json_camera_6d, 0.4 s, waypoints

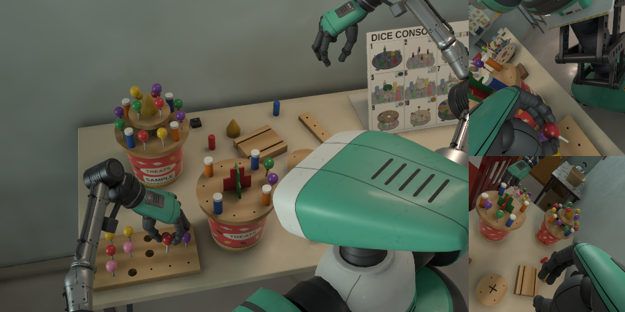R 234 -230 1263, 1 68 73, -98 16 -13, 22, tips 15 28 125, 24 65 126, 7 65 126, -10 40 66, -22 40 59. L -148 179 1182, 0 68 73, -100 2 -1, 18, tips 15 -31 124, 24 -64 125, 6 -64 125, -10 -41 58, -21 -39 53. Base. Camera 1126, 0 -68 -73
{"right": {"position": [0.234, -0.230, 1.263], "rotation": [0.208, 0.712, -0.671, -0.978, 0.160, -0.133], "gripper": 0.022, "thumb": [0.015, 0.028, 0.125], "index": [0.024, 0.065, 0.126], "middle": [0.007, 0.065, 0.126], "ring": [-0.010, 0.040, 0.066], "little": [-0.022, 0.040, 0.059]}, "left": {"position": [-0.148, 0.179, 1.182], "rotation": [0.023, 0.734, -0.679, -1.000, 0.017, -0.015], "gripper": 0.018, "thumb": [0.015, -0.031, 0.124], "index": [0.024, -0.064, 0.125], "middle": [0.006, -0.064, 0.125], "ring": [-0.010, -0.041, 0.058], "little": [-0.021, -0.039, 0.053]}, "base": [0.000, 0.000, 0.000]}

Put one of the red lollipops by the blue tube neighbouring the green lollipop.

{"right": {"position": [0.234, -0.230, 1.264], "rotation": [0.208, 0.712, -0.671, -0.978, 0.160, -0.133], "gripper": 0.022, "thumb": [0.015, 0.028, 0.125], "index": [0.024, 0.065, 0.126], "middle": [0.007, 0.065, 0.126], "ring": [-0.010, 0.040, 0.066], "little": [-0.021, 0.040, 0.059]}, "left": {"position": [-0.135, 0.104, 1.124], "rotation": [0.255, 0.704, -0.663, -0.967, 0.186, -0.174], "gripper": 0.003, "thumb": [0.016, -0.043, 0.120], "index": [0.023, -0.059, 0.123], "middle": [0.006, -0.059, 0.122], "ring": [-0.010, -0.042, 0.056], "little": [-0.021, -0.041, 0.052]}, "base": [0.000, 0.000, 0.000]}
